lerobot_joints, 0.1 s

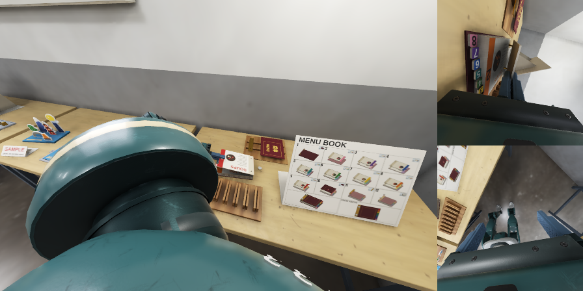R joints 139 43 -108 106 -52 97 -121, 375 -182 457, 0 0 -100, 0 -100 0, 110. L joints 21 74 -83 52 36 77 -55, 370 521 65, 76 -63 -17, 13 -11 99, 2. Torso joints 484. Base. Head 59 40. Camera 73 73 601, 40 65 -64, 86 -52 0
{"right_j1.pos": 139.4, "right_j2.pos": 43.4, "right_j3.pos": -108.4, "right_j4.pos": 106.1, "right_j5.pos": -52.0, "right_j6.pos": 97.2, "right_j7.pos": -120.7, "right_grip.pos": 100, "left_j1.pos": 21.2, "left_j2.pos": 73.9, "left_j3.pos": -83.2, "left_j4.pos": 52.0, "left_j5.pos": 35.8, "left_j6.pos": 77.1, "left_j7.pos": -55.1, "left_grip.pos": 2, "t1.pos": 483.9, "forward.pos": 0.0, "left.pos": 0.0, "turn_left.pos": 0.0, "pan.pos": 58.8, "tilt.pos": 40.1}

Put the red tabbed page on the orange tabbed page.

{"right_j1.pos": 139.4, "right_j2.pos": 43.4, "right_j3.pos": -108.4, "right_j4.pos": 106.2, "right_j5.pos": -52.0, "right_j6.pos": 97.2, "right_j7.pos": -120.7, "right_grip.pos": 100, "left_j1.pos": 21.0, "left_j2.pos": 72.3, "left_j3.pos": -83.2, "left_j4.pos": 49.8, "left_j5.pos": 35.7, "left_j6.pos": 78.0, "left_j7.pos": -54.4, "left_grip.pos": 0, "t1.pos": 483.9, "forward.pos": -0.2, "left.pos": 0.1, "turn_left.pos": 0.0, "pan.pos": 58.7, "tilt.pos": 40.1}
